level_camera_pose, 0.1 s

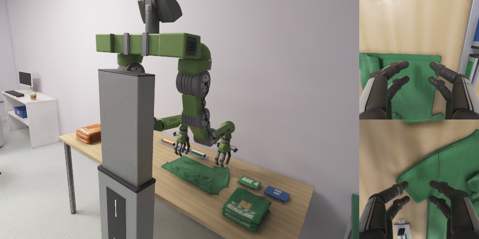R 329 673 1288, 0 100 -1, -65 -1 -76, 42, tips 19 -29 146, 18 29 146, -18 29 146, -18 -29 147. L 59 673 1412, 0 100 0, 66 1 75, 42, tips 18 29 146, 18 -29 146, -18 -29 146, -18 29 147. Base. Camera 733, 2 29 96, 100 -6 0
R582668572500600499435499424042t500500500i500500500m500500500r500500500 L515668603500600500566501575042t500500500i500500500m500500500r500500500 B500500500

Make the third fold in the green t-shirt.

R586670576500600500435500424043t500500501i500501500 L518670607500600500566500575042m500501500r500501500
